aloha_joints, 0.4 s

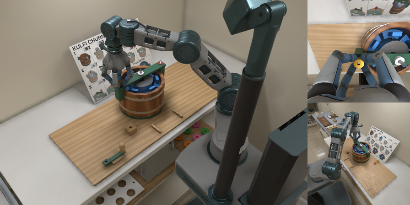R joints 44 -87 38 52 21 90 152, 542 188 212, 0 0 -100, -65 -76 0, 22, tips 0 -20 156, 20 0 157, 0 21 156, -21 0 157. Torso joints 583. Base. Camera -372 686 1039, 59 -44 -68, -60 -80 0
[0.771, -1.525, 0.670, 0.902, 0.369, 1.569, 2.657, 0.14, 0.000, -0.020, 0.156, 0.020, 0.000, 0.157, 0.000, 0.021, 0.156, -0.021, 0.000, 0.157, 0.583, 0.000, 0.000, 0.000]

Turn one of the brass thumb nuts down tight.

[0.774, -1.521, 0.662, 0.912, 0.323, 1.568, 2.595, 0.15, 0.000, -0.023, 0.156, 0.022, 0.000, 0.157, 0.000, 0.023, 0.157, -0.024, 0.000, 0.157, 0.583, 0.000, 0.000, 0.000]
